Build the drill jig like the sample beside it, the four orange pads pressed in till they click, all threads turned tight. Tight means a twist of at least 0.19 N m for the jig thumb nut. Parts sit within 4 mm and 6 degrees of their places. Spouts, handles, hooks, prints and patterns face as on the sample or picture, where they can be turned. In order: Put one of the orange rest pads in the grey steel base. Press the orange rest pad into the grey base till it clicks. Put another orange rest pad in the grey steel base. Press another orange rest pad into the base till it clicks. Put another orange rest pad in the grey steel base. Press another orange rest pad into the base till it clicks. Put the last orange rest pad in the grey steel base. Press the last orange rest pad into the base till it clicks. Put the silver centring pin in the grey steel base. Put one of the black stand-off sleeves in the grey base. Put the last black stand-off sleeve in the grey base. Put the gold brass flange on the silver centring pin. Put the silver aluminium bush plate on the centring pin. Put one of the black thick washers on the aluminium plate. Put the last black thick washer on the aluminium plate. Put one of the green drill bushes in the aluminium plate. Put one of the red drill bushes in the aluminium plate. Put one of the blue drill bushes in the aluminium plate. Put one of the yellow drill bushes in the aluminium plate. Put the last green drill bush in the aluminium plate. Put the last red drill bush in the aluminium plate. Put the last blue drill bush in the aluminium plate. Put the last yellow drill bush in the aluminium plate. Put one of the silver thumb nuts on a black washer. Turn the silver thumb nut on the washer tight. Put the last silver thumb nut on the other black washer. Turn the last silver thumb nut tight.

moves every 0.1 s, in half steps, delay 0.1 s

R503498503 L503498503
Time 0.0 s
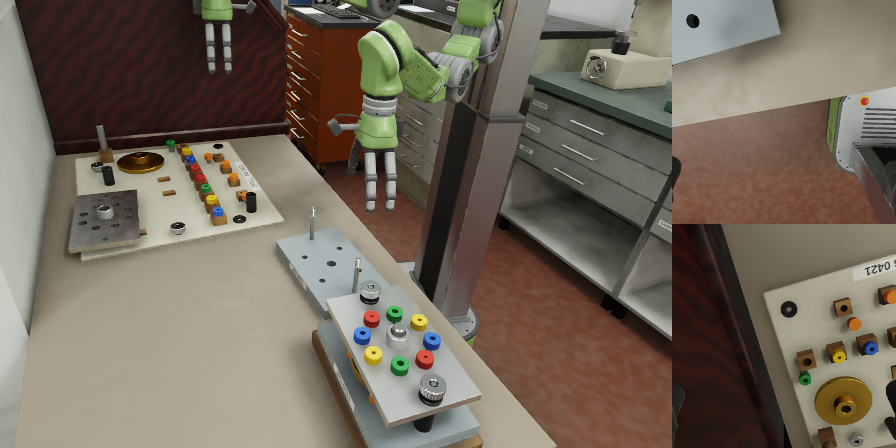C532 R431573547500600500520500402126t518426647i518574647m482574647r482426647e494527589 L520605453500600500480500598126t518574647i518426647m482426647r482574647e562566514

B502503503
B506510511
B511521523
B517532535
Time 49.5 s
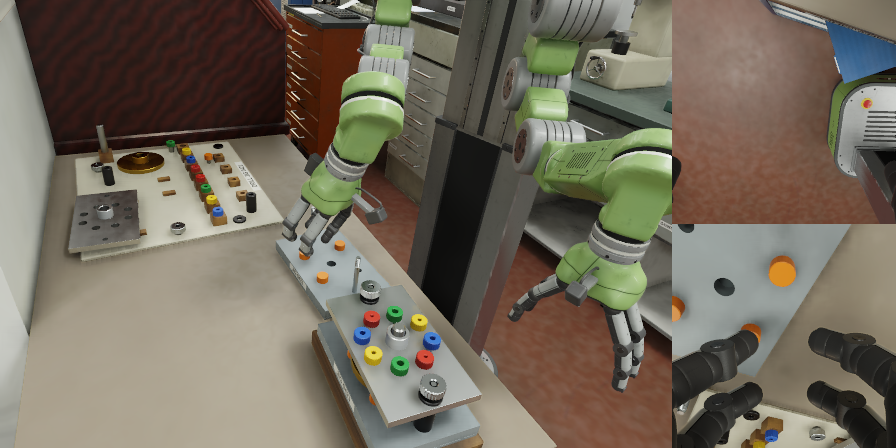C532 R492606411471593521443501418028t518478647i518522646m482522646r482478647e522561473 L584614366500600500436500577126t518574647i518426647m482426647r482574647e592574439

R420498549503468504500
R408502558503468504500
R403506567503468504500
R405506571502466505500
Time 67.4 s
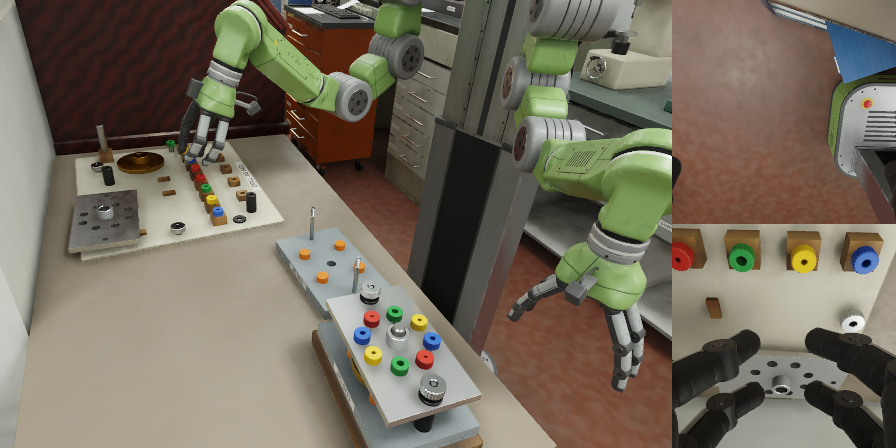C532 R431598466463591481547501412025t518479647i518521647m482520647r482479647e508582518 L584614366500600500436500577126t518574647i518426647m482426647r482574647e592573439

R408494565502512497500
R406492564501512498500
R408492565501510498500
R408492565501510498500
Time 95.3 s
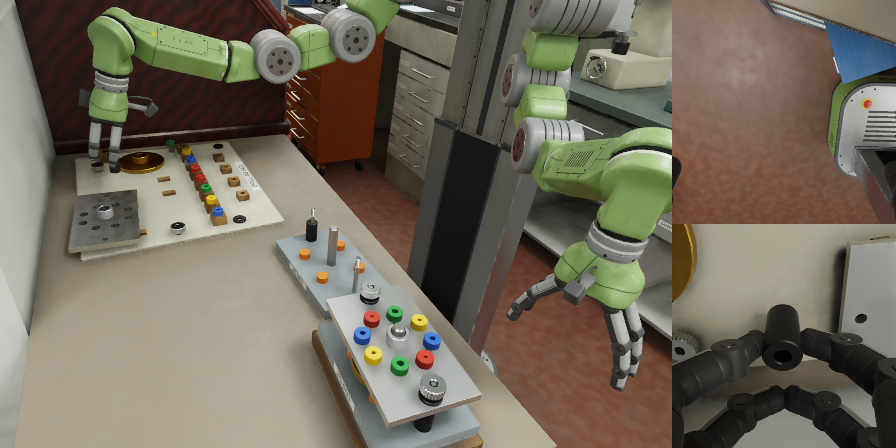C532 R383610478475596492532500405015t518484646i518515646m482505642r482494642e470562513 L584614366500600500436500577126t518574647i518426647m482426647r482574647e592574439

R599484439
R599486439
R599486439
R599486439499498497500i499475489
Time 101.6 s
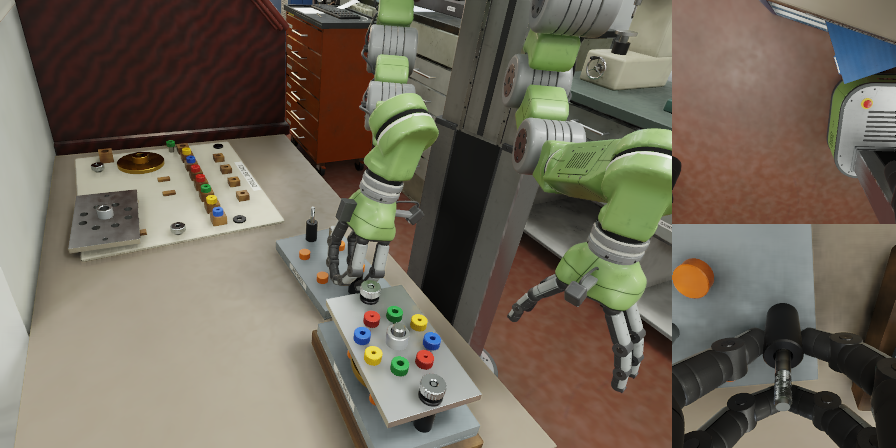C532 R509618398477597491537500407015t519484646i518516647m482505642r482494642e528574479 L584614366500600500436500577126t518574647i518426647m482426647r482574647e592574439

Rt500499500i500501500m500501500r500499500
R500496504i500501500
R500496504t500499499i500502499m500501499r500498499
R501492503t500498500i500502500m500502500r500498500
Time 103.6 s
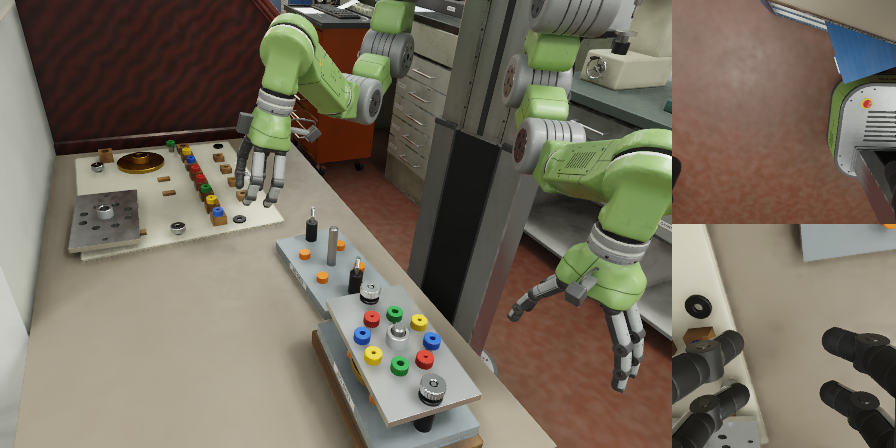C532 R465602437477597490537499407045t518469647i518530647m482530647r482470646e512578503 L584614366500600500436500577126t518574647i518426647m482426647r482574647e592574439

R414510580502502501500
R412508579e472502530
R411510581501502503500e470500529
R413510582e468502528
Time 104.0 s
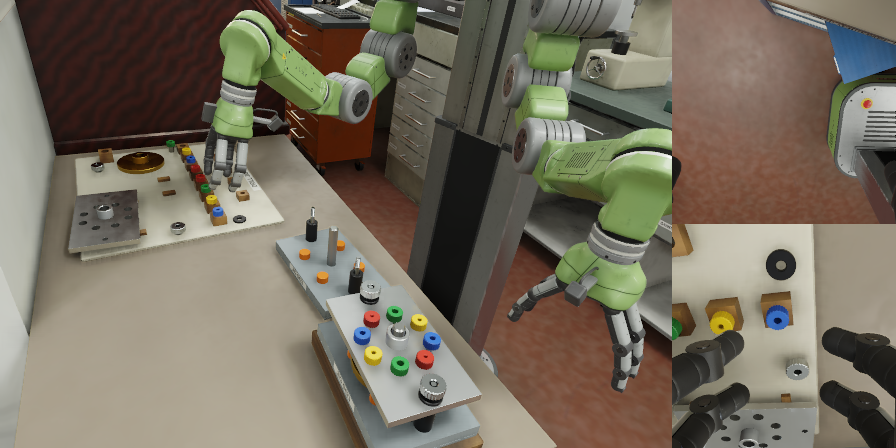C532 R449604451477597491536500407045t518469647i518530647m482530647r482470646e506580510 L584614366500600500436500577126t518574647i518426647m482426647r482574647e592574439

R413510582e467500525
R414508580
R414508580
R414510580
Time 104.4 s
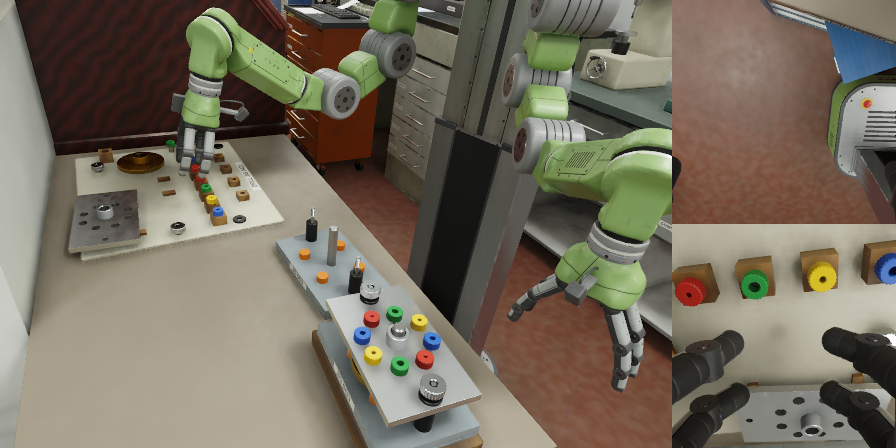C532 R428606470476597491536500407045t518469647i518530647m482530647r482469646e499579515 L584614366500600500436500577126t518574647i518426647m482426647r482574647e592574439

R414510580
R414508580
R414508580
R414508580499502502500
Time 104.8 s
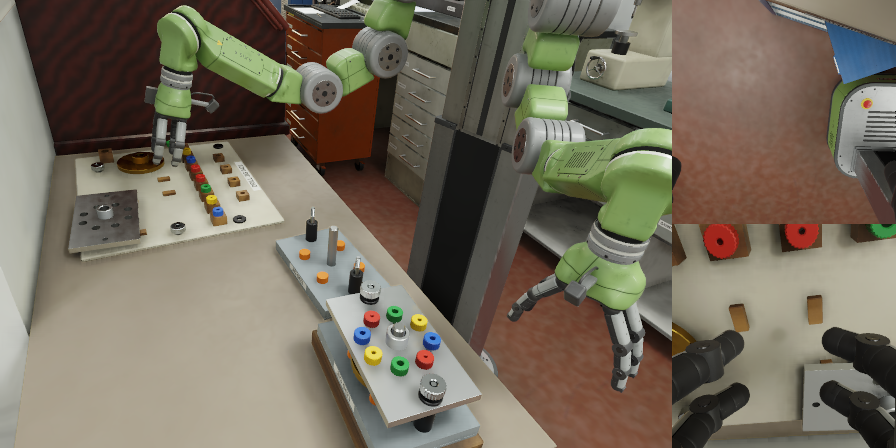C532 R410609486477597491536500407045t518469647i518530647m482530647r482469646e490578520 L584614366500600500436500577126t518574647i518426647m482426647r482574647e592574439

R414510580
R416512576501502503500
R424514570
R438516557
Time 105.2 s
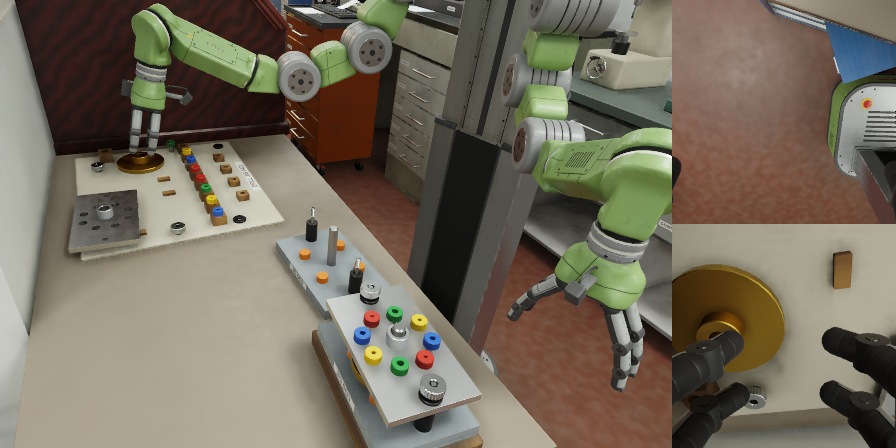C532 R391611502476597491535499406045t518469647i518530647m482530647r482469646e478573525 L584614366500600500436500577126t518574647i518426647m482426647r482574647e592574439

R462518536
R484518516
R498512503
hold
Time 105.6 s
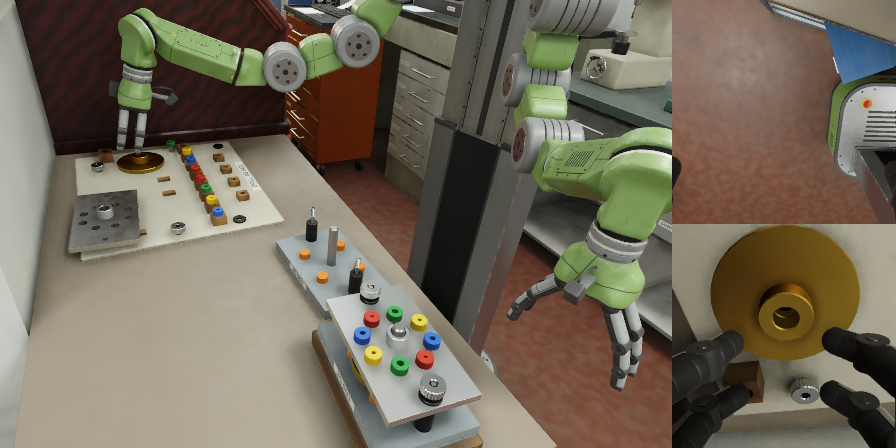C532 R382615511476597491534500406045t518469647i518530647m482530647r482469646e472570528 L584614366500600500436500577126t518574647i518426647m482426647r482574647e592574439

R503498499
hold
hold
hold
R503498499
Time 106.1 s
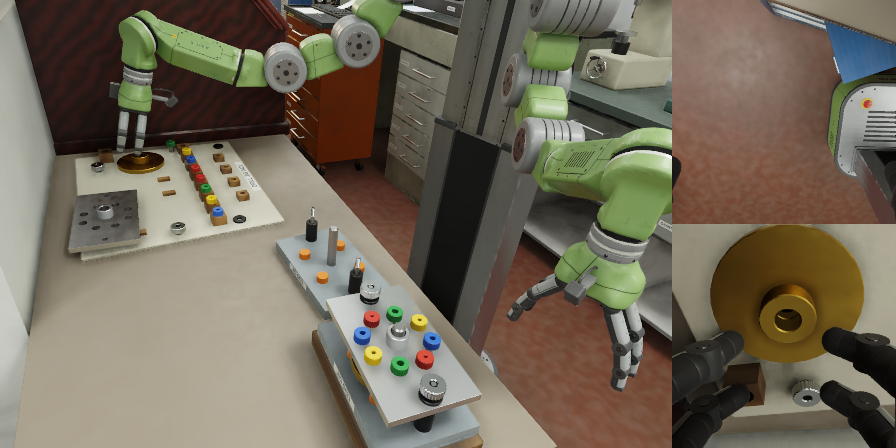C532 R382616511475597491534500406045t518469647i518530647m482530647r482469646e472570529 L584614366500600500436500577126t518574647i518426647m482426647r482574647e592574439

R504498497
hold
hold
hold
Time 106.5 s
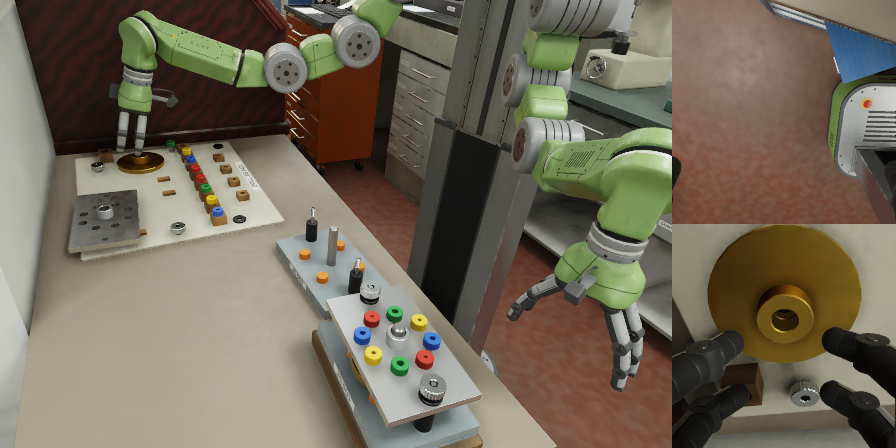C532 R382616510475597491534500406045t518469647i518530647m482530647r482469646e472570528 L584614366500600500436500577126t518574647i518426647m482426647r482574647e592574439

R503512502
R503524502
R503528502
R502524501t500503500i500497500m500497500r500502500
R502516501t500508500i500491500m500492500r500508500
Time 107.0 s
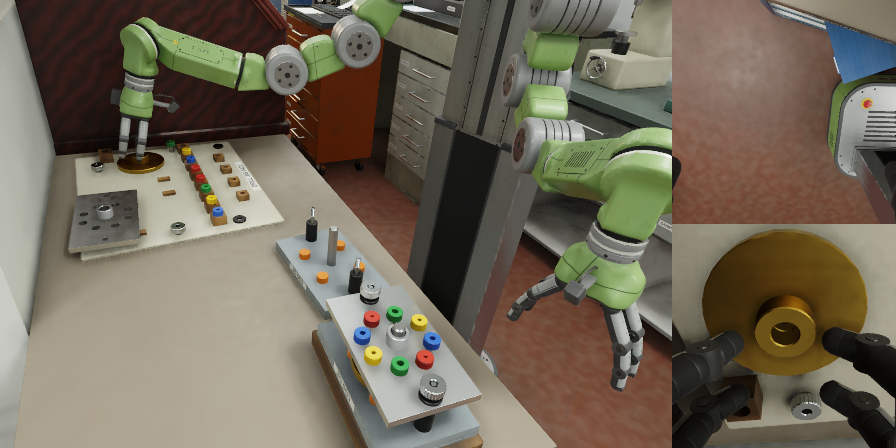C532 R382620510476597491534500406045t518469647i518530647m482530647r482469646e473572528 L584614366500600500436500577126t518574647i518426647m482426647r482574647e592574439

R502508501t500512500i500488500m500488500r500512500
Rt500503499i500494499m500495499r500505499
Rt500512495i500479492m500482493r500518493
Rt500524488i500463481m500468483r500532483
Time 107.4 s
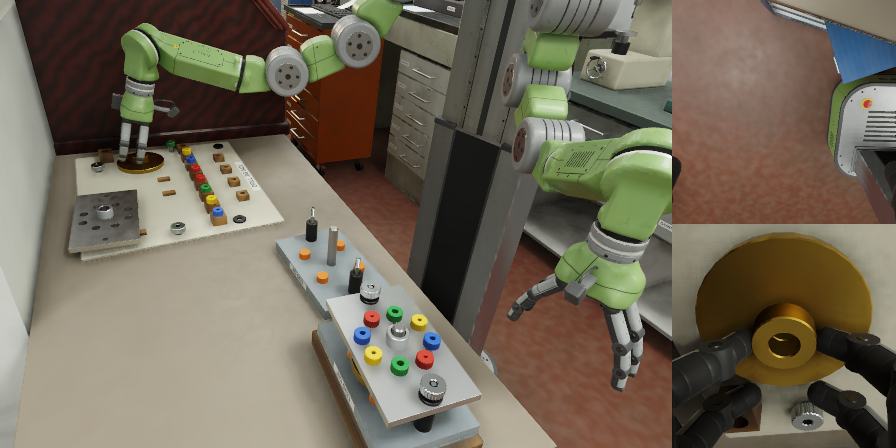C532 R382622510475597491534500406034t518476647i518526648m482521647r482478646e473572528 L584614366500600500436500577126t518574647i518426647m482426647r482574647e592574439

R502500501t500533484i500455474m500461476r500539477
Rt500529486i500459478m500476486r500524487
Rt500526489i500464483m500485493r500514494
Rt500520494i500472490m500493499r500506500
R502496501t500517495i500476492m500497500r500503500
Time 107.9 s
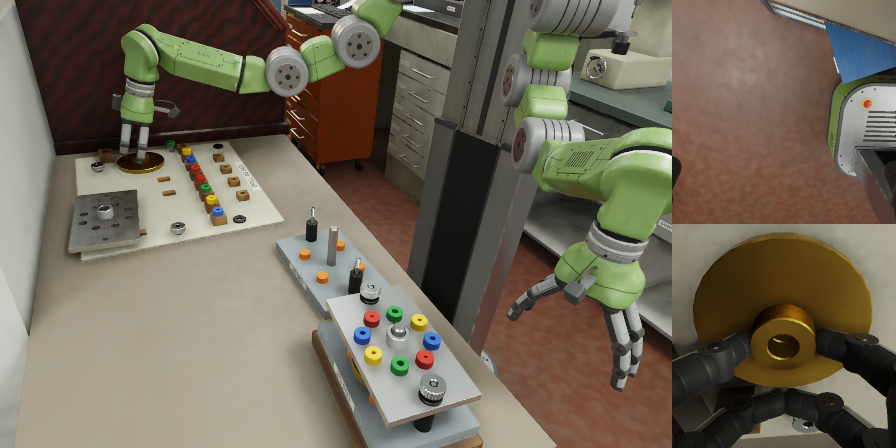C532 R382622510476597491534500406030t518477645i518523646m482505639r482495639e473572528 L584614366500600500436500577126t518574647i518426647m482426647r482574647e592574439

R502484501m500496499
R502472501m500496498
R500462500m500495498
R502458501t500519493i500472489m500493497r500507497
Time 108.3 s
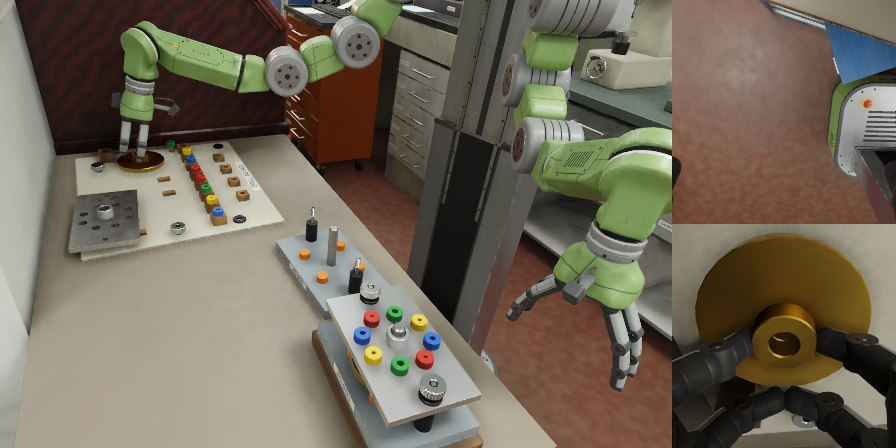C532 R382620510476597491534500406031t518477646i518524647m482506641r482494641e473572528 L583614366500600500436500577126t518574647i518426647m482426647r482574647e592574439

R504464500t500520492i500470487m500491495r500509495
Rt500522491i500468486m500489494r500511494
R504488500t500523490i500466484m500487493r500512493
Rt500525490i500464483m500486493r500514493
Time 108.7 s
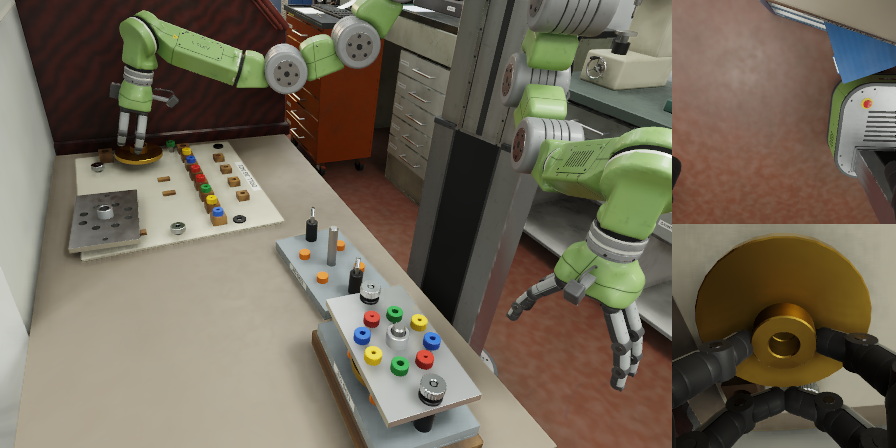C532 R382616510475596491534500406031t518477646i518524647m482506641r482494641e473571528 L584614366500600500436500577126t518574647i518426647m482426647r482574647e592574439

R504492500t500524490i500465484r500513494
R510482494m500487493
R525472484501500498500
R551466462t500522491i500467485m500489494r500511494
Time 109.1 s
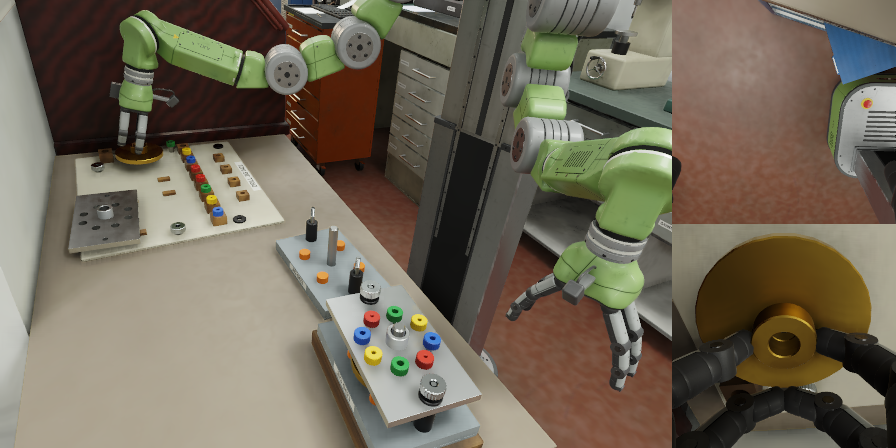C532 R383616510475596491534500406031t518477646i518524647m482505641r482494641e473571528 L583614366500600500436500577126t518574647i518426647m482426647r482574647e592574439

R575468444
R589470431i500468486m500490495r500510495
R594472427
R595476425
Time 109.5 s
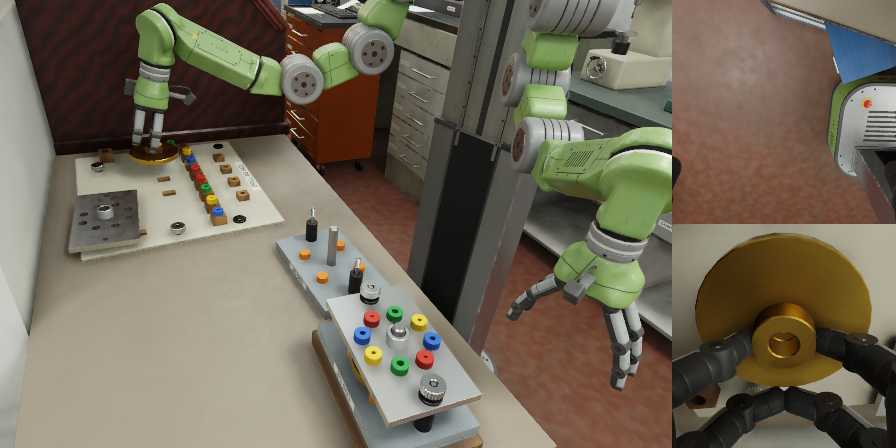C532 R398610498475596491534500406031t518477646i518524647m482505641r482494641e482575525 L584614366500600500436500577126t518574647i518426647m482426647r482574647e592574439

R594478427
R594478427t500521492i500469486r500509495
R594480427499498497500
R594480427
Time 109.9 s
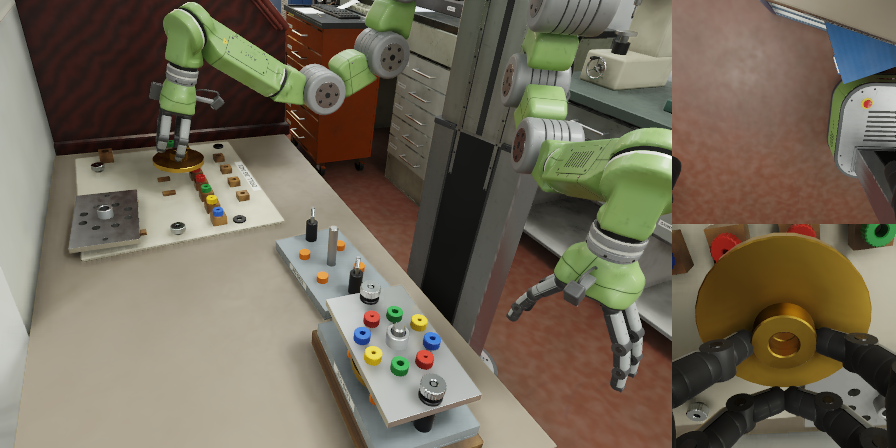C532 R414607485475596491534501406031t518477646i518524647m482505641r482494641e493579520 L584614366500600500436500577126t518574647i518426647m482426647r482574647e592574439

R596480428
R596480428m500491495
R593480429
R593478429
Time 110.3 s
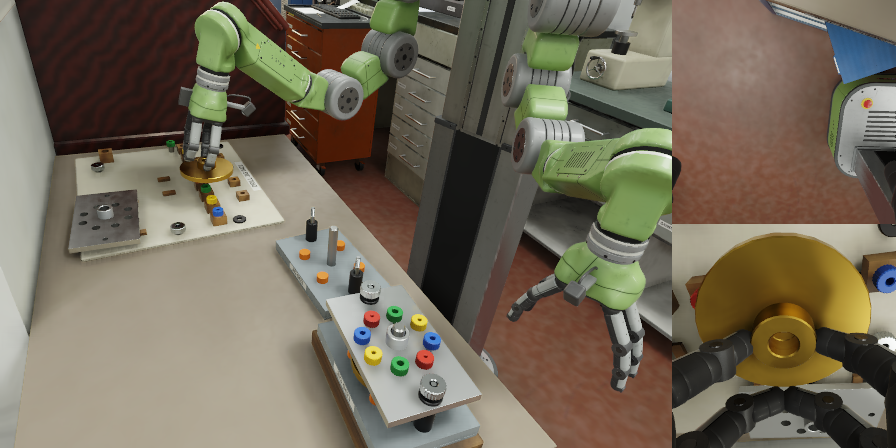C532 R435603468475596491535500406031t518477647i518524647m482505641r482494641e503580516 L584614366500600500436500577126t518574647i518426647m482426647r482574647e592574439

R593480429
R593480429
R593480429e530482476 Le499502497
R593480429
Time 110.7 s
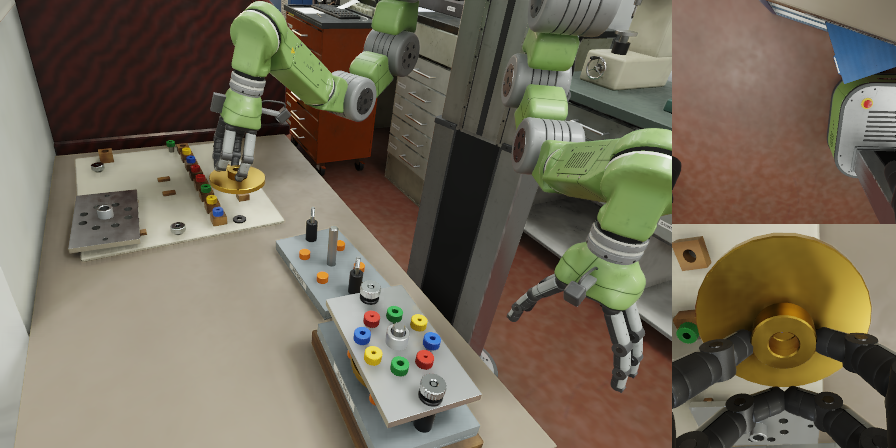C532 R454600453475597491535500406031t518477647i518524647m482505641r482494641e510579511 L584614366500600500436500577126t518574647i518426647m482426647r482574647e592574439

R592478430
R592480430
R592478430498498499500
R592480430
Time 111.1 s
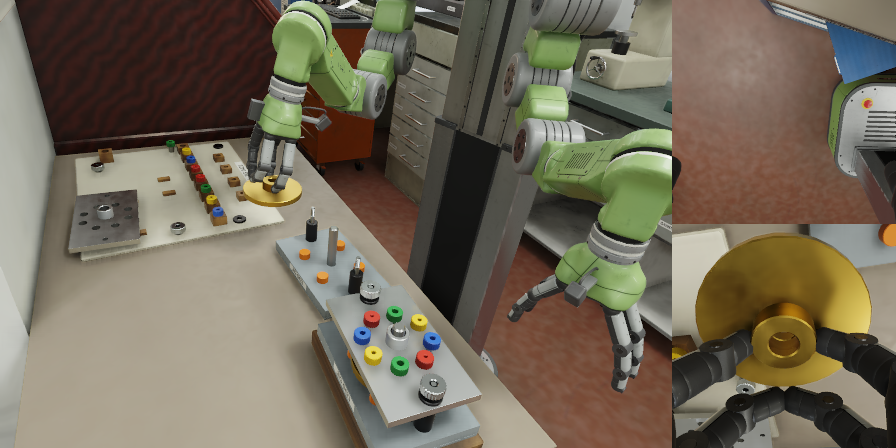C532 R473597438475597491535501406031t518477647i518524647m482505641r482494641e516576505 L584614366500600500436500577126t518574647i518426647m482426647r482574647e592574439

R591480432
R587482435
R583486439
R566494452499498497500
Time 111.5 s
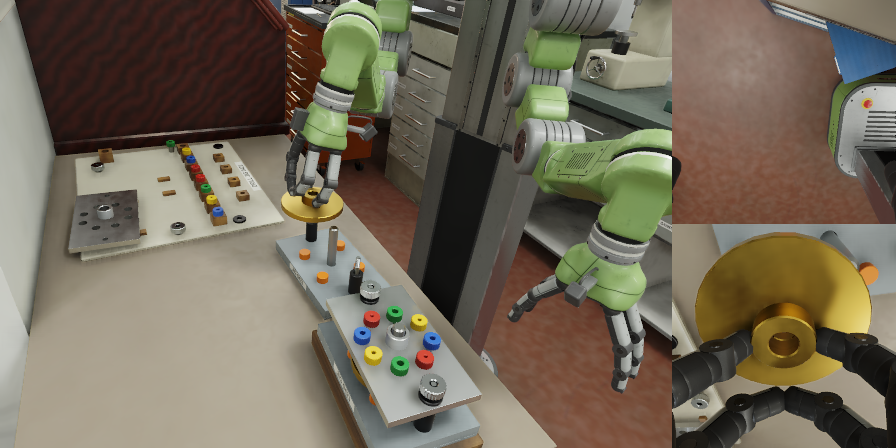C532 R491594423475596491535501407031t518477647i518524647m482505641r482494641e521572496 L584614366500600500436500577126t518574647i518426647m482426647r482574647e592574439

R545502468
R521510487
R507512499
R500508504
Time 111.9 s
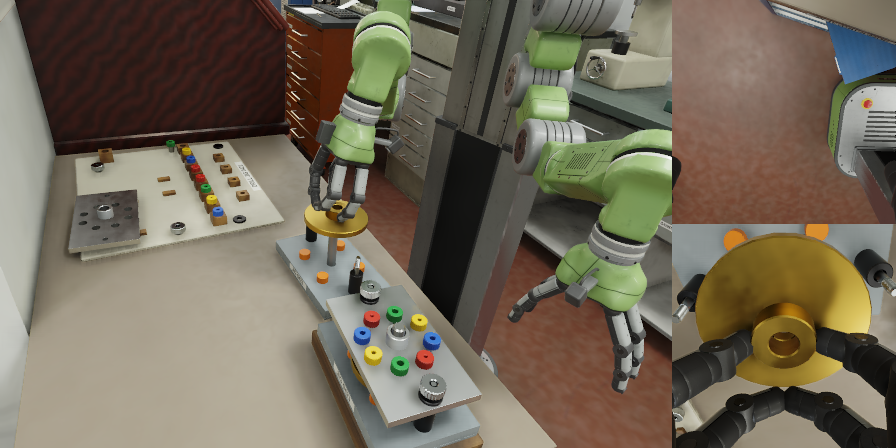C532 R499596416476597491536500407031t518477647i518524647m482505641r482494641e525571490 L584614366500600500436500577126t518574647i518426647m482426647r482574647e592574439

hold
hold
hold
hold
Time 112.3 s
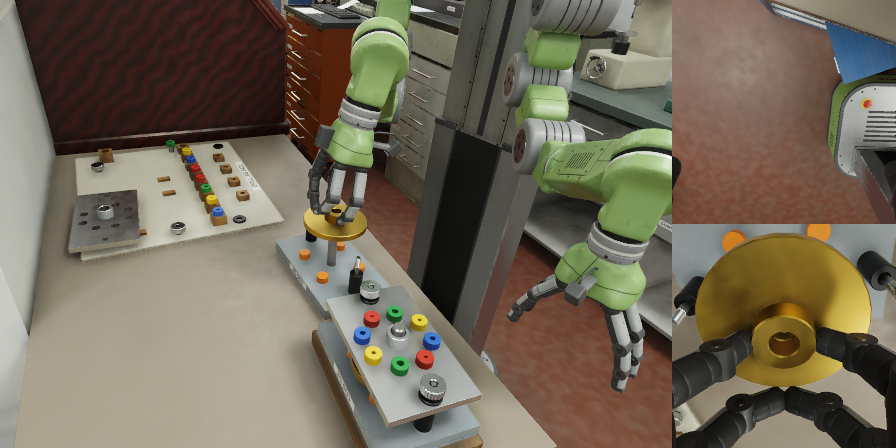C532 R499598417476597491536500407031t518477647i518524647m482505641r482494641e525573490 L584614366500600500436500577126t518574647i518426647m482426647r482574647e592574439

hold
R501492507
hold
hold
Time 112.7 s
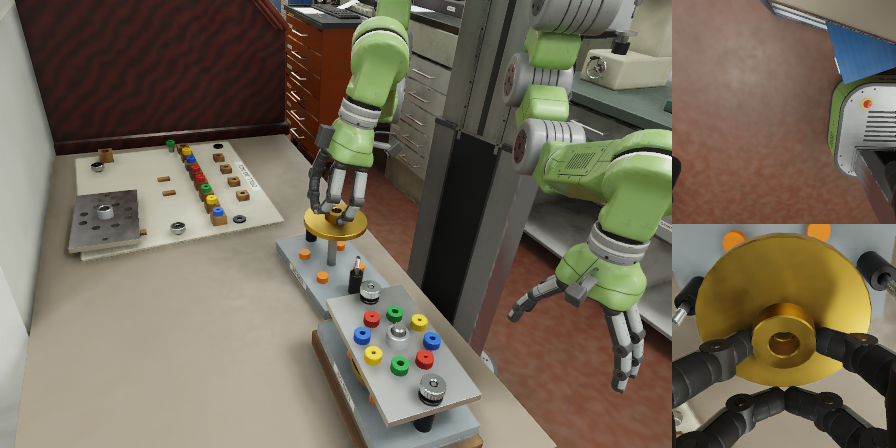C532 R499598417476597491536500407031t518477647i518524647m482505641r482494641e525573490 L584614366500600500436500577126t518574647i518426647m482426647r482574647e592574439

hold
hold
R501500503
R501506503501500498500
R501506503
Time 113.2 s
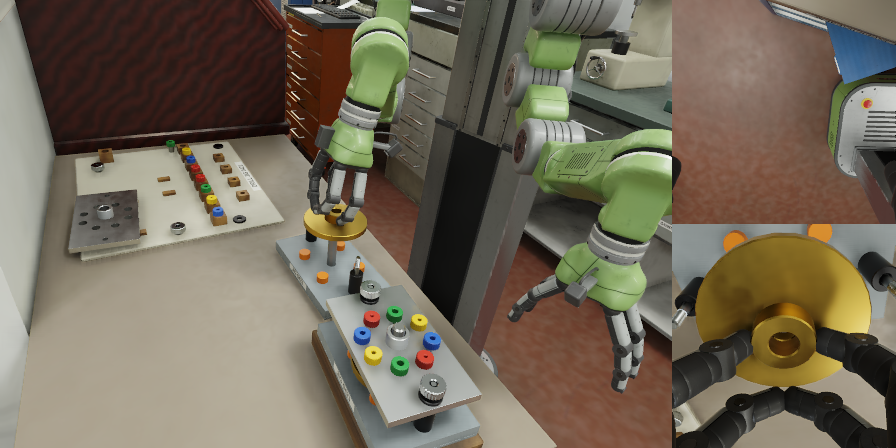C532 R499598417476597491536500407031t518477647i518524647m482505641r482494641e525573491 L584614366500600500436500577126t518574647i518426647m482426647r482574647e592574439

R501504503e500500500
R501504503e500502504
R503506504e501500503
Re499500502
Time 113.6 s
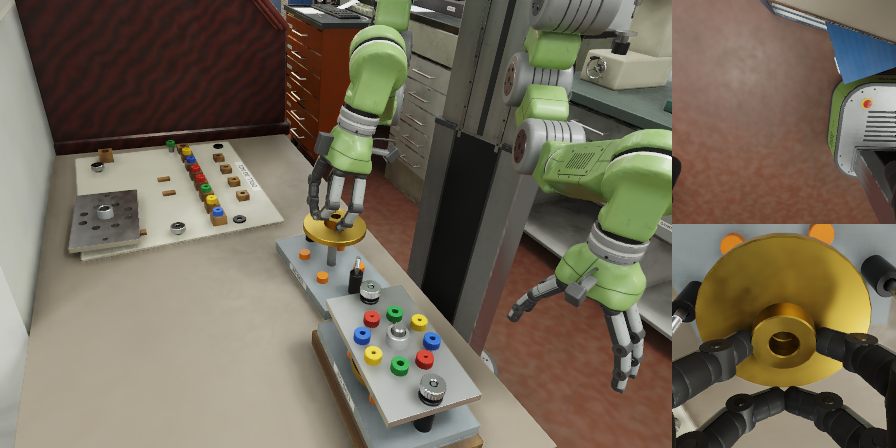C532 R499601417476597491536500407031t518477647i518524647m482505641r482494641e525574491 L584614366500600500436500577126t518574647i518426647m482426647r482574647e592574439

hold
hold
hold
R500506504
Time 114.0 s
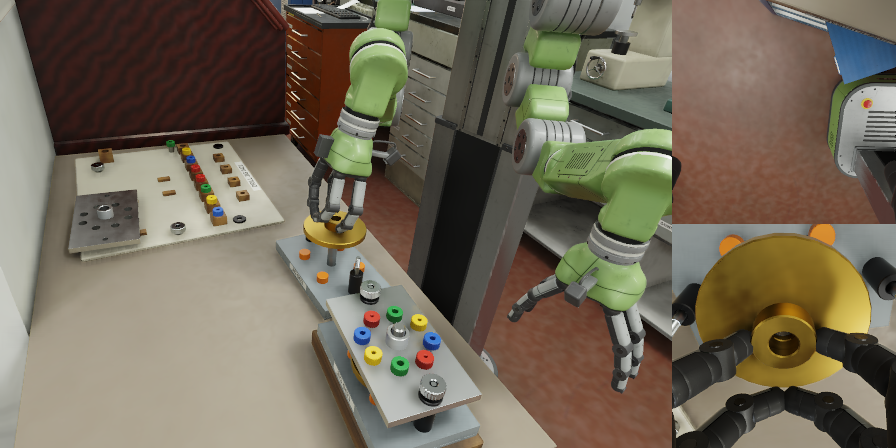C532 R499602417476597491536500407031t518477647i518524647m482505641r482494641e525575491 L584614366500600500436500577126t518574647i518426647m482426647r482574647e592574439

R500520504
R500534504
R501538503
R503540504
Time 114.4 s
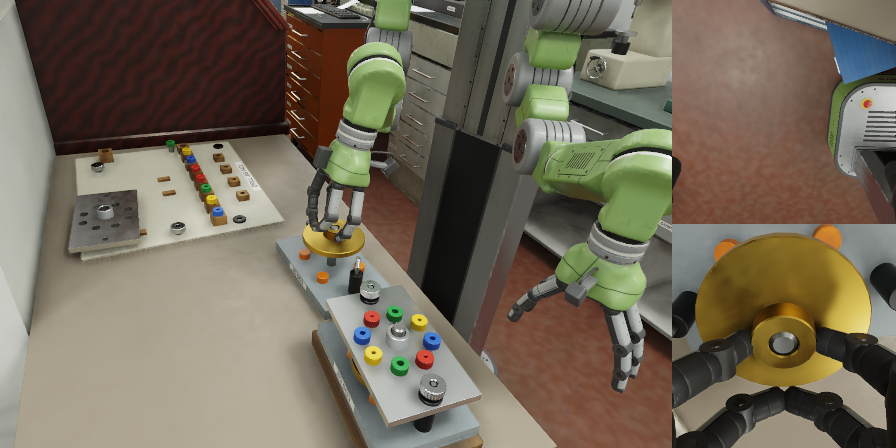C532 R499607417476597491536500407031t518477647i518524647m482505641r482494641e525577492 L584614366500600500436500577126t518574647i518426647m482426647r482574647e592574439

R503536504
R503526504
R501514503
hold
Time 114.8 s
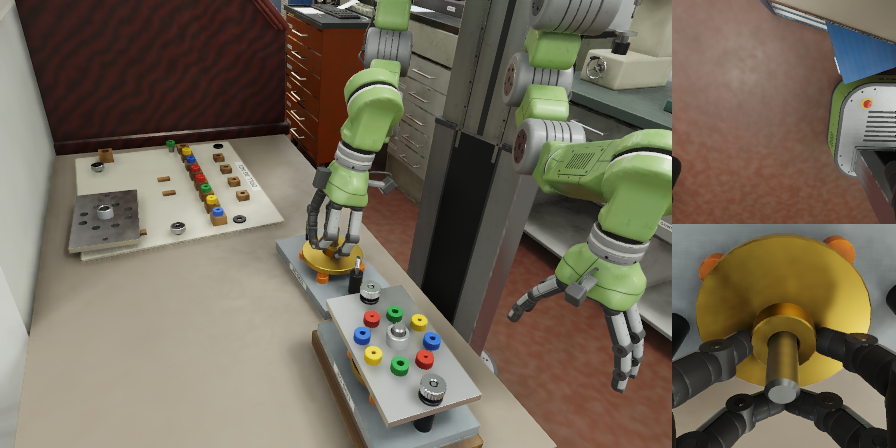C532 R499615417476597491536500407031t518477647i518524647m482505641r482494641e525582494 L584614366500600500436500577126t518574647i518426647m482426647r482574647e592574439

hold
hold
Rt500519493i501472489r500508496
R501496503500500500500t500509497i500487496m500496498r500504498
Rt500499500i500500501m500501500r500499500
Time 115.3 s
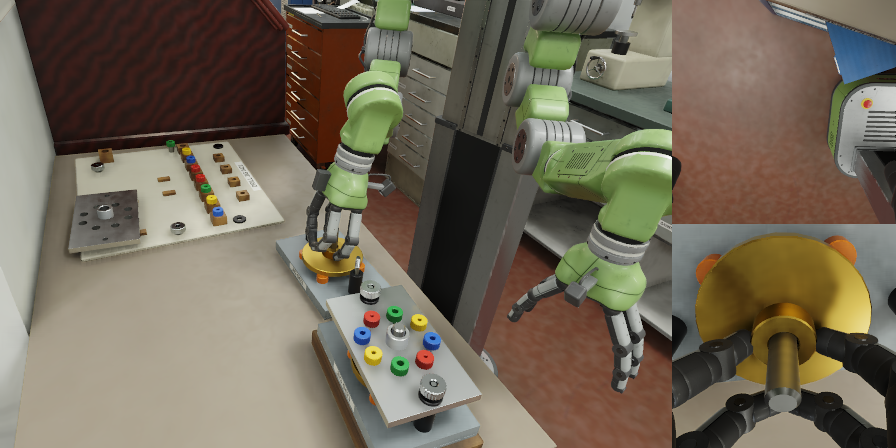C532 R499616417476597491536500407031t518477647i518524647m482505641r482494641e525582494 L584614366500600500436500577126t518574647i518426647m482426647r482574647e592574439

Rt500499500i500501500
Rt500499500i500502500m500502500r500499500
R500496504t500499500i500502499m500502500r500498500
Rt500497499i500503499m500503500r500496500
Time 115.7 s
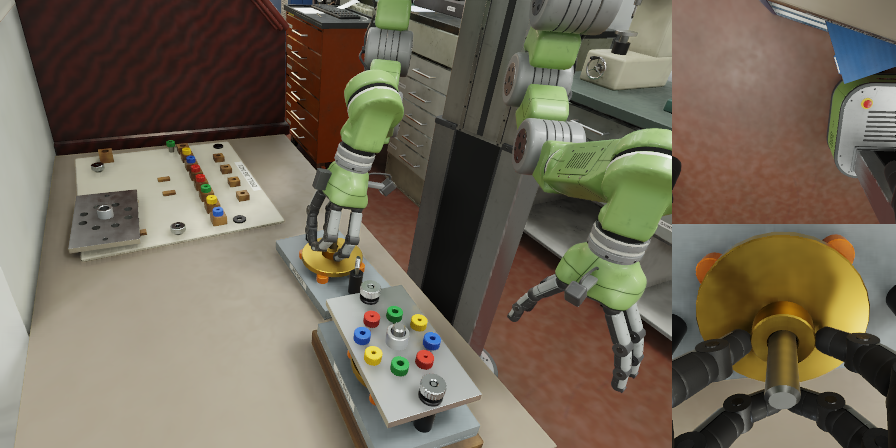C532 R499615417476597491536500407035t519474647i518526648m482507641r482492641e525582494 L584614366500600500436500577126t518574647i518426647m482426647r482574647e592574439

R501496503t500492499i500506499m500516503r500484503
R501488503t500494500i500505500m500518505r500482505
R497476505t500498500i500502500m500517504r500483504
R473472512m500511503r500490503
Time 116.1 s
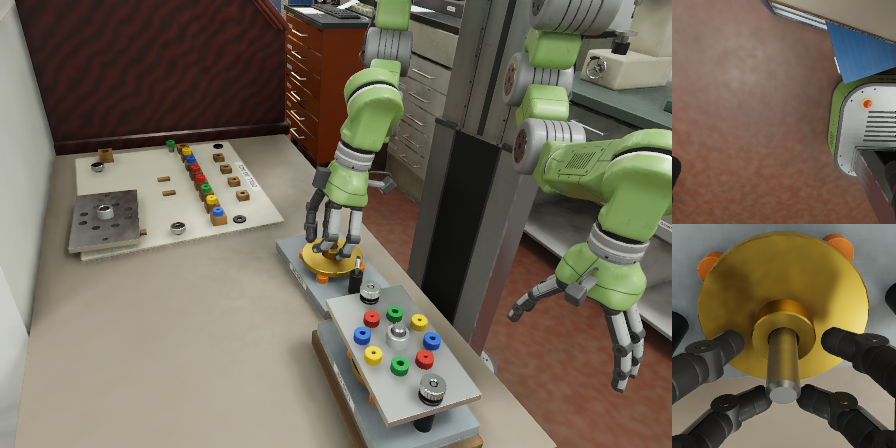C532 R499614417476597491536500407046t519468646i518531647m482519644r482481644e525581494 L584614366500600500436500577126t518574647i518426647m482426647r482574647e592574439

R445476517t500502500i500497500m500502501r500498501
R414484523499502502500t500505500i500495500r500501501
R395490528498502503500
R387494530t500502500i500496499m500497500r500503500
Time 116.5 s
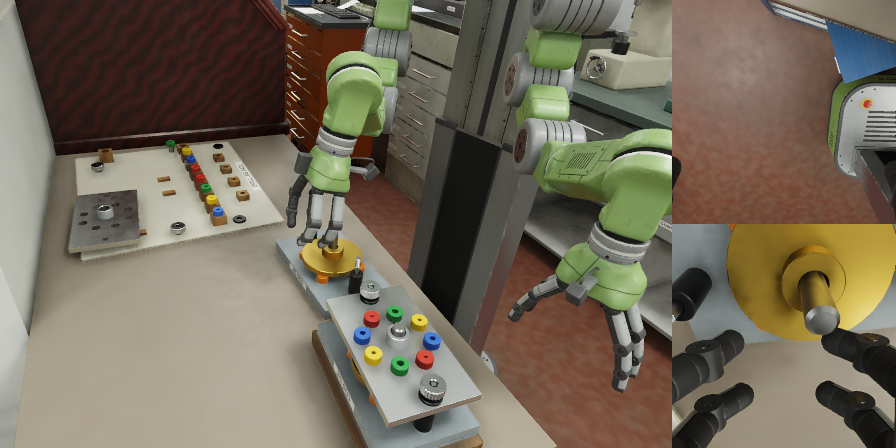C532 R489610419476597491536500407043t519470646i518529647m482527646r482473646e521580494 L584614366500600500436500577126t518574647i518426647m482426647r482574647e592574439

R387496530498502503500t500509498i500485496m500485496r500515496
R388498531500502504500t500502499i500496499m500497499r500504499
R388498531500502504500t500500501i500502501m500503501r500497501
R388496531498502503500i500507502m500508502r500492502
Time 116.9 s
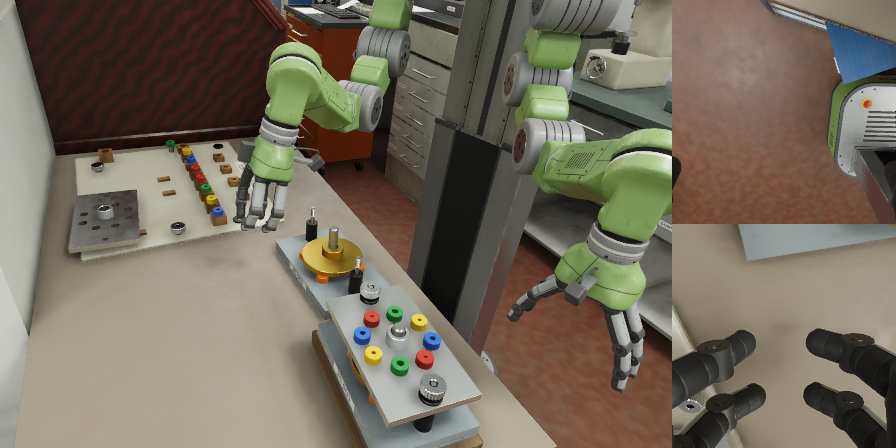C532 R465609425474596490535500406025t519478645i518519645m482518644r482482645e512579495 L584614366500600500436500577126t518574647i518426647m482426647r482574647e592574439

R388498531498502503500t500498501
R387498530
R387498530498500503500
R387496530497500505500
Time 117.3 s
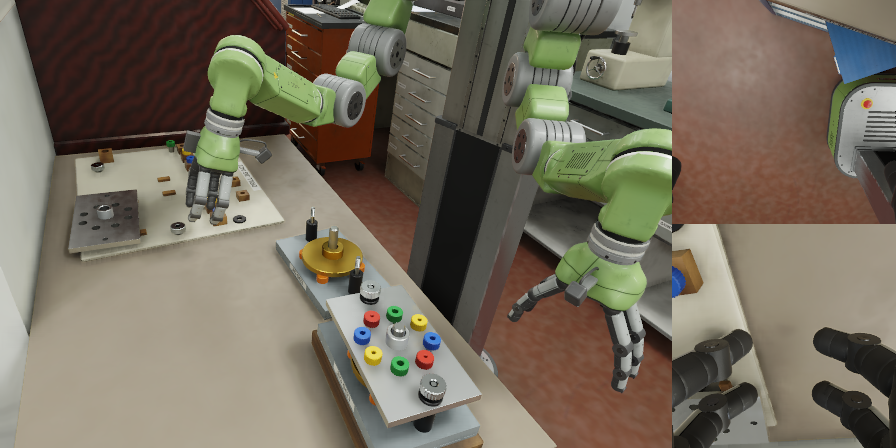C532 R442609431473596490534500406035t519474647i518525647m482525646r482475647e501577495 L584614366500600500436500577126t518574647i518426647m482426647r482574647e592574439

R388496531499502506500
R388496531
R388498531498502503500
R387500530497502505500
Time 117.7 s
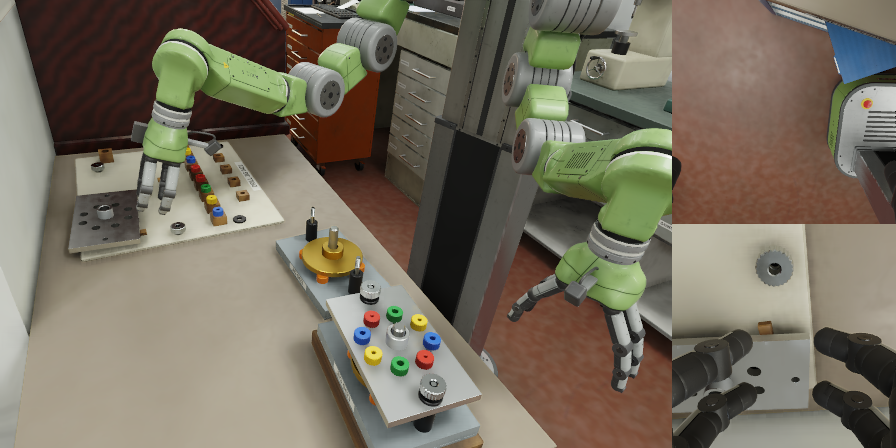C532 R418609436470595490533501406035t519474647i518526647m482526646r482474647e489571495 L584614366500600500436500577126t518574647i518426647m482426647r482574647e592574439

R390502528
R403506526
R421508522
R451514514498500503500
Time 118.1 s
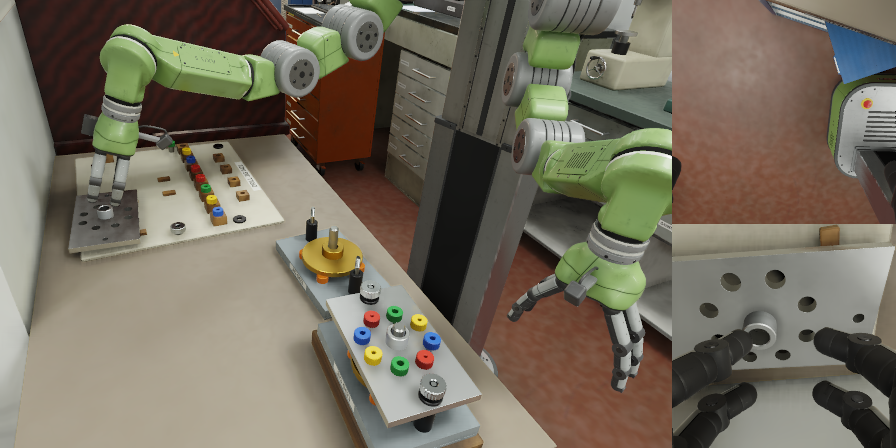C532 R395610442469594490532500405035t519474647i518526647m482526646r482474647e476561495 L584614366500600500436500577126t518574647i518426647m482426647r482574647e592574439

R478514506
R497510501
R503502502
hold
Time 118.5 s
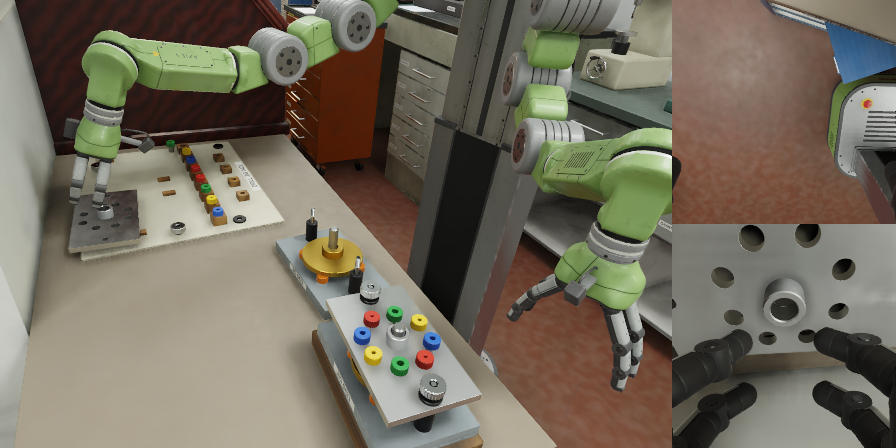C532 R388613444468594489532500405035t519474647i518526647m482526646r482474647e472557495 L584614366500600500436500577126t518574647i518426647m482426647r482574647e592574439

hold
hold
hold
R502500501
hold
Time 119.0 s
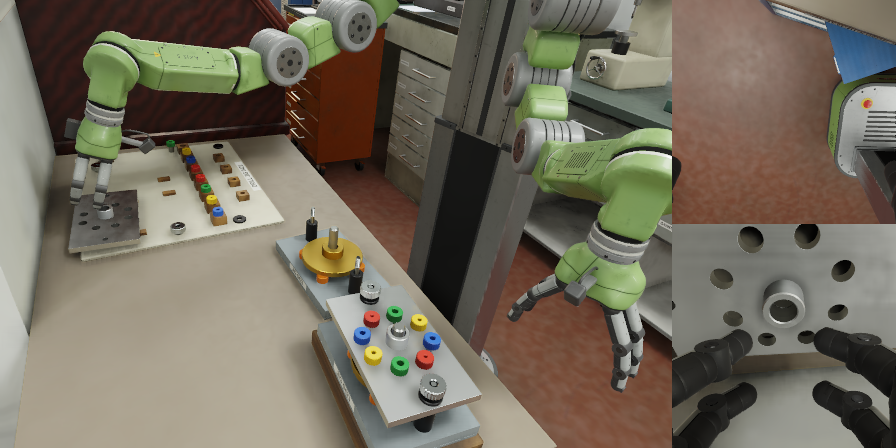C532 R388613444467594489532500405035t519474647i518526647m482526646r482474647e472557496 L584614366500600500436500577126t518574647i518426647m482426647r482574647e592574439

hold
hold
R506512506
R511524509
R509532508
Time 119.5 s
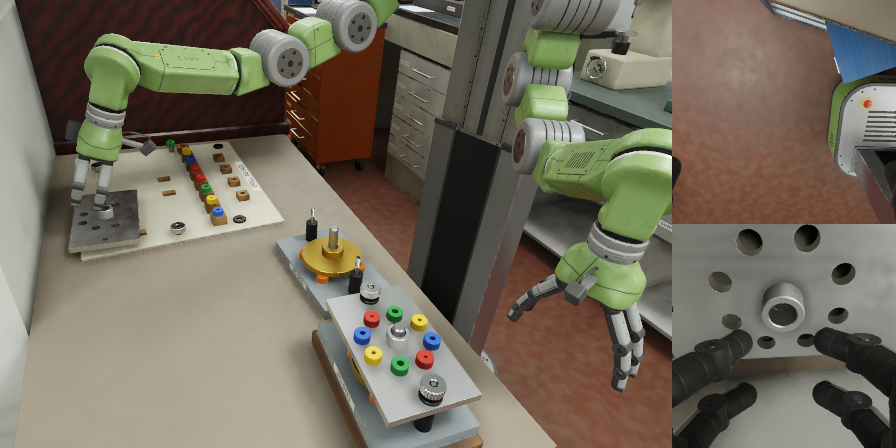C532 R389615444467594489532500405035t519474647i518526647m482526646r482474647e472557496 L584614366500600500436500577126t518574647i518426647m482426647r482574647e592574439

R505526503t500503500i500497500m500498500r500503500
R503518502t500508500i500492500m500492500r500508500
R502508501t500512500i500488500m500489500r500512500
R501502503t500503500i500498500m500498500r500502500
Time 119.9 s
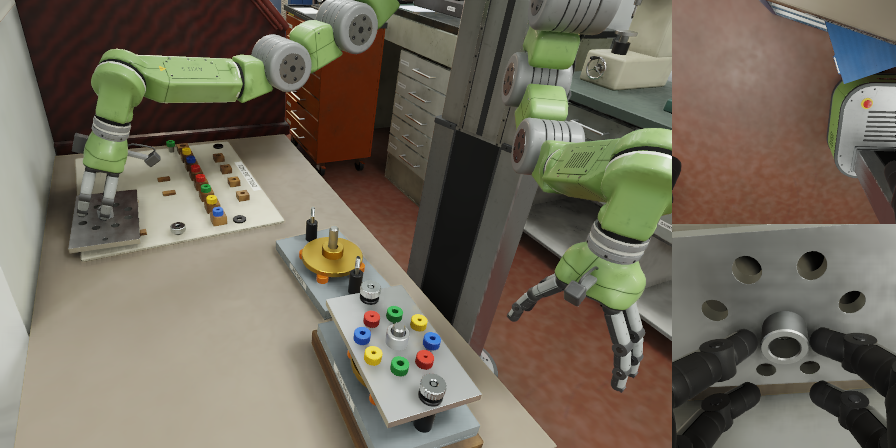C532 R390620444468594489532500405026t519479647i518522647m482522646r482478647e473560496 L584614366500600500436500577126t518574647i518426647m482426647r482574647e592574439

Rt500509496i500486494m500488495r500513495
Rt500521489i500468483m500473485r500527485
Rt500532482i500455471m500459474r500541473
Rm500469479r500531478
